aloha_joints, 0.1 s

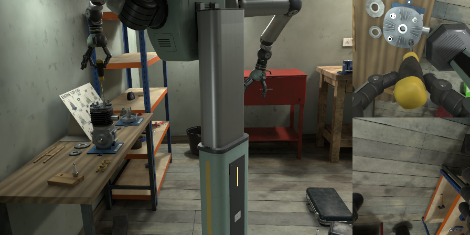R joints 84 137 -120 105 -45 7 6, 94 -634 202, 26 5 -96, 62 76 21, 117, tips 0 -68 145, 23 67 147, 0 67 147, -23 67 147. L joints 131 16 -130 106 -54 31 -145, 513 90 437, 0 0 -100, -78 -63 0, 25, tips 0 22 144, 23 -80 144, 0 -21 146, -23 -78 145. Torso joints 920. Base. Camera -784 1034 596, 64 -72 -27, -76 -65 -5
[2.285, 0.280, -2.270, 1.843, -0.936, 0.533, -2.534, 0.20, 0.000, 0.022, 0.144, 0.023, -0.080, 0.144, 0.000, -0.021, 0.146, -0.023, -0.078, 0.145, 1.466, 2.388, -2.097, 1.832, -0.777, 0.121, 0.107, 0.93, 0.000, -0.068, 0.145, 0.023, 0.067, 0.147, 0.000, 0.067, 0.147, -0.023, 0.067, 0.147, 0.920, 0.000, 0.000, 0.000]

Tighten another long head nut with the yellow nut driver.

[2.268, 0.290, -2.245, 1.837, -0.968, 0.525, -2.408, 0.08, 0.000, 0.003, 0.137, 0.023, -0.080, 0.144, 0.000, 0.009, 0.133, -0.023, -0.078, 0.145, 1.466, 2.388, -2.096, 1.834, -0.778, 0.120, 0.108, 0.93, 0.000, -0.069, 0.145, 0.023, 0.066, 0.147, 0.000, 0.067, 0.147, -0.023, 0.066, 0.147, 0.920, 0.000, 0.000, 0.000]
